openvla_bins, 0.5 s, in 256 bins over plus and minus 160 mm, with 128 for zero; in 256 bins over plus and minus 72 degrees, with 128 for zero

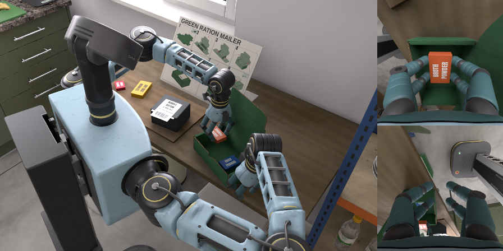R 160 184 1027, -12 60 79, -85 35 -39, 23, tips 19 -20 131, 19 19 131, -19 19 131, -19 -20 131. L 99 25 1248, -2 73 68, 86 -34 39, 36, tips 19 26 130, 19 -26 131, -19 -26 131, -19 26 131. Base. Camera 1815, 1 -74 -68

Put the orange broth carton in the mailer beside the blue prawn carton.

128 128 128 128 128 128 53 128 128 128 128 128 128 128 128 128 128 128 128 133 167 157 128 128 128 48 128 131 129 128 123 129 128 123 129 128 134 129 128 128 128
